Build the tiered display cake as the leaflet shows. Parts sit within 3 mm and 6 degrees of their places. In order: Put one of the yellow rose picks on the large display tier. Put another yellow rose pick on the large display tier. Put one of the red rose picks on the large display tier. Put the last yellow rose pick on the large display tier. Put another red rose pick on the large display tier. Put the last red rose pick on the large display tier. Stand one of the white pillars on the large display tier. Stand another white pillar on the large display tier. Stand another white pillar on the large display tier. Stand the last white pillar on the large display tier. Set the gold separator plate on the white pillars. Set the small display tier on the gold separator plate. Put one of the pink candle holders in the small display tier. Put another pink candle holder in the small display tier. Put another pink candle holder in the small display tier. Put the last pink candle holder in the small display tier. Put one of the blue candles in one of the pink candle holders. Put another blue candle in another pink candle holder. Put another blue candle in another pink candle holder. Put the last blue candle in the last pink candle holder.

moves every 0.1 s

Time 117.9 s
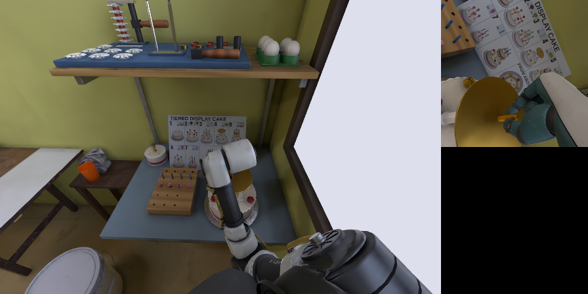C540 R510615355526596512465498594000t515536624i516556625m506545564r490542557l478542551e519632284 E468540

hold
hold
hold
hold
hold
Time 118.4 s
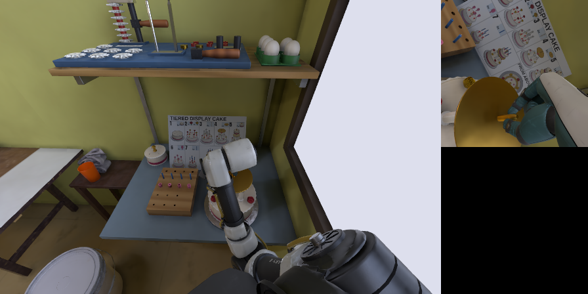C540 R510615355526596512465498594000t516536624i516556625m506545564r490542557l478542551e519632284 E468540

R499492498
R499488499500501500500
R499491499500505500500
R498496499500509500500
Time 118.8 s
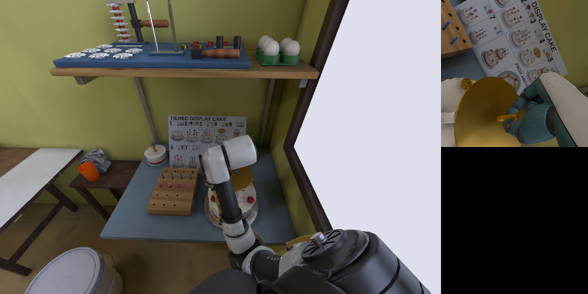C540 R510612355526596511467498595000t516536624i516556625m506545564r490542557l478542551e517630286 E468540

hold
hold
hold
hold
